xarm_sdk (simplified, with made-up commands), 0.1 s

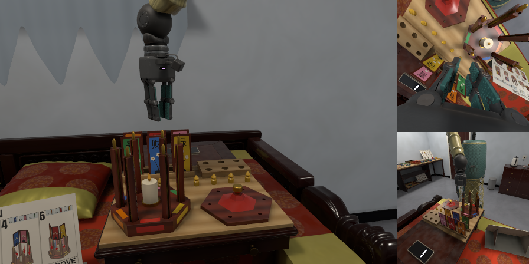R 793 -85 479, 0 0 -100, -8 100 0, 24. Base. Camera 166 191 599, 82 -52 -25, -54 -84 -1
arm.set_servo_cartesian([792.5, -85.4, 478.8, -179.9, -0.1, -175.3])
arm.set_gripper_position(182)
base.move(0.0, 0.0, 0.0)

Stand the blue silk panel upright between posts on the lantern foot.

arm.set_servo_cartesian([805.5, -89.9, 470.7, -179.9, -0.1, -166.8])
